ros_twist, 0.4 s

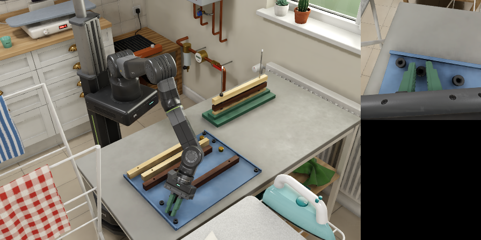R 666 -449 25, -2 -67 -74, -100 3 0, 17. Base. Camera 1261 -1156 1146, -48 64 -60, 82 57 -4

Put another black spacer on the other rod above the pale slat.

twist: {linear: {x: 0.001, y: 0.003, z: 0.027}, angular: {x: 0.00, y: 0.00, z: 0.00}}
gripper: {position: 0.000}
cmd_vel: {linear: {x: 0.000, y: 0.000}, angular: {z: 0.000}}
